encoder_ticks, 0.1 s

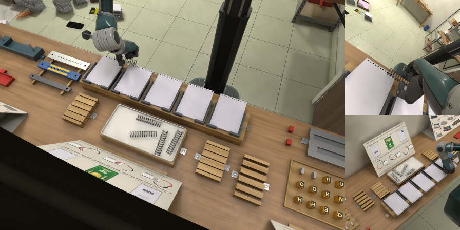R joints 47 63 -67 92 86 -104 -152, 380 -354 83, 6 0 -100, -100 0 -6, 7, tips 18 31 106, 18 62 108, 6 43 68, -10 41 61, -21 40 55. Torso joints 787. Base. Camera 935 83 817, -46 -18 -87, -38 93 1
2581,2768,1287,3095,3027,859,314,7,18,31,106,18,62,108,6,43,68,-10,41,61,-21,40,55,787,0,0,2048

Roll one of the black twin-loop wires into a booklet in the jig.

2579,2764,1286,3091,3025,862,315,5,18,31,105,18,59,107,6,43,69,-10,41,62,-21,40,55,787,0,0,2048
